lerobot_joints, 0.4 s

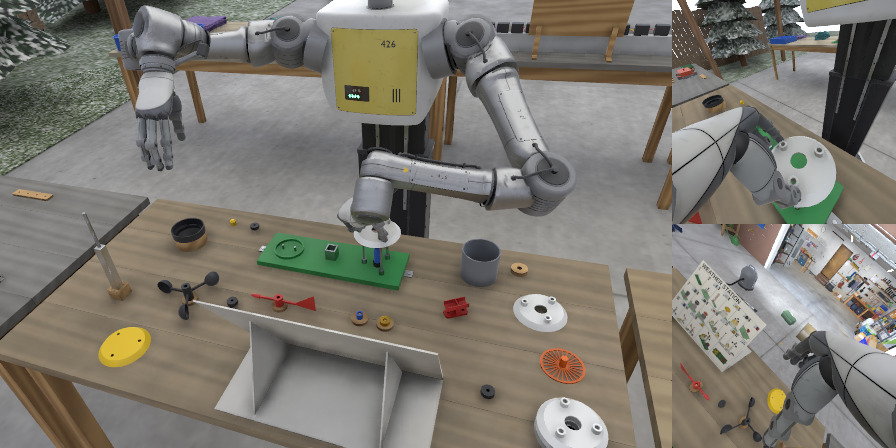R joints 53 82 -30 133 76 -78 49, 566 -301 413, 0 0 -100, 97 26 0, 104, tips 9 -10 133, 25 112 135, 6 113 135, -11 113 131. L joints 50 39 -56 116 105 -86 -28, 394 58 144, -38 22 -90, 45 89 2, 47, tips 12 -9 134, 17 -97 135, 7 -48 69, -11 -47 61. Torso joints 792. Base. Camera 1284 325 847, -75 -30 -59, -32 94 -7
{"right_j1.pos": 52.7, "right_j2.pos": 82.1, "right_j3.pos": -30.2, "right_j4.pos": 132.6, "right_j5.pos": 76.5, "right_j6.pos": -78.2, "right_j7.pos": 48.8, "right_grip.pos": 100, "right_thumb_x.pos": 8.7, "right_thumb_y.pos": -10.1, "right_thumb_z.pos": 133.0, "right_index_x.pos": 24.9, "right_index_y.pos": 112.4, "right_index_z.pos": 134.9, "right_middle_x.pos": 6.5, "right_middle_y.pos": 112.8, "right_middle_z.pos": 135.3, "right_ring_x.pos": -11.4, "right_ring_y.pos": 113.2, "right_ring_z.pos": 131.3, "left_j1.pos": 50.3, "left_j2.pos": 38.8, "left_j3.pos": -55.7, "left_j4.pos": 116.3, "left_j5.pos": 105.2, "left_j6.pos": -85.7, "left_j7.pos": -28.1, "left_grip.pos": 46, "left_thumb_x.pos": 11.8, "left_thumb_y.pos": -9.2, "left_thumb_z.pos": 134.1, "left_index_x.pos": 16.9, "left_index_y.pos": -97.3, "left_index_z.pos": 135.4, "left_middle_x.pos": 6.8, "left_middle_y.pos": -48.1, "left_middle_z.pos": 68.7, "left_ring_x.pos": -11.0, "left_ring_y.pos": -46.6, "left_ring_z.pos": 61.1, "t1.pos": 792.0, "forward.pos": 0.0, "left.pos": 0.0, "turn_left.pos": 0.0}

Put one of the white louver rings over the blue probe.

{"right_j1.pos": 52.7, "right_j2.pos": 82.1, "right_j3.pos": -30.2, "right_j4.pos": 132.5, "right_j5.pos": 76.5, "right_j6.pos": -78.2, "right_j7.pos": 48.8, "right_grip.pos": 100, "right_thumb_x.pos": 8.8, "right_thumb_y.pos": -9.9, "right_thumb_z.pos": 133.1, "right_index_x.pos": 24.9, "right_index_y.pos": 112.2, "right_index_z.pos": 134.9, "right_middle_x.pos": 6.5, "right_middle_y.pos": 112.7, "right_middle_z.pos": 135.4, "right_ring_x.pos": -11.4, "right_ring_y.pos": 113.0, "right_ring_z.pos": 131.4, "left_j1.pos": 48.9, "left_j2.pos": 38.8, "left_j3.pos": -56.3, "left_j4.pos": 116.1, "left_j5.pos": 103.2, "left_j6.pos": -84.7, "left_j7.pos": -29.5, "left_grip.pos": 31, "left_thumb_x.pos": 11.8, "left_thumb_y.pos": -18.0, "left_thumb_z.pos": 133.9, "left_index_x.pos": 16.5, "left_index_y.pos": -89.1, "left_index_z.pos": 136.3, "left_middle_x.pos": 6.8, "left_middle_y.pos": -48.1, "left_middle_z.pos": 68.6, "left_ring_x.pos": -11.0, "left_ring_y.pos": -46.7, "left_ring_z.pos": 61.1, "t1.pos": 792.1, "forward.pos": 0.0, "left.pos": 0.0, "turn_left.pos": 0.0}
